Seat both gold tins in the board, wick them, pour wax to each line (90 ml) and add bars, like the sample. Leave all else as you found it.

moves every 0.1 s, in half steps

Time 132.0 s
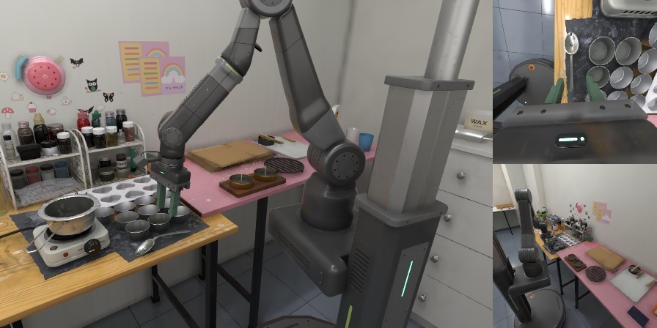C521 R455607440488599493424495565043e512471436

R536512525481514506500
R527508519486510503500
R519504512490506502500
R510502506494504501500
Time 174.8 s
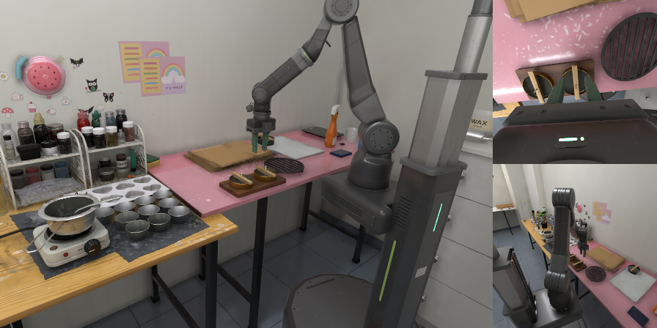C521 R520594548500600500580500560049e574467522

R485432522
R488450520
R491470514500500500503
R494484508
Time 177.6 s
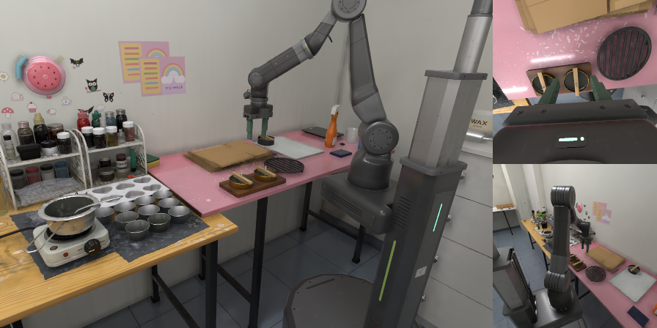C521 R517584552500600500580500560060e580464523

hold
hold
hold
hold
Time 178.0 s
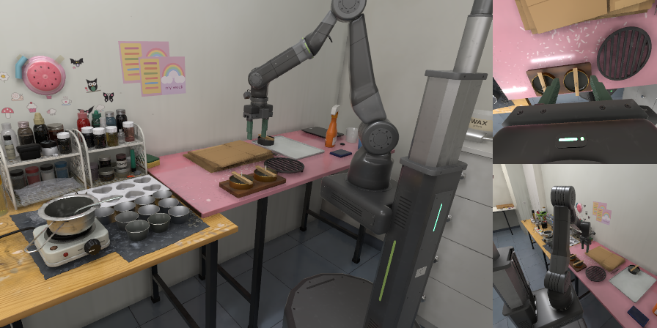C521 R517584552500600500580500560060e580464523

done
